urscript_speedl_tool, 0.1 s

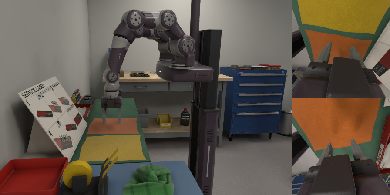R -181 373 1284, 0 100 0, -100 0 -6, 61. L -166 372 1097, 0 100 0, -100 0 -5, 61. Base. Camera 431, 0 22 97, 100 -1 0

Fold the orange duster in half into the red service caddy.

speedl(in_tool([-0.012, -0.009, 0.039, 0.00, 0.00, 0.00]), a=5) # right
rq_move(90) # right
speedl(in_tool([-0.013, -0.007, 0.041, 0.00, 0.00, 0.00]), a=5) # left
rq_move(91) # left
set_base([0.000, 0.000, 0.00])
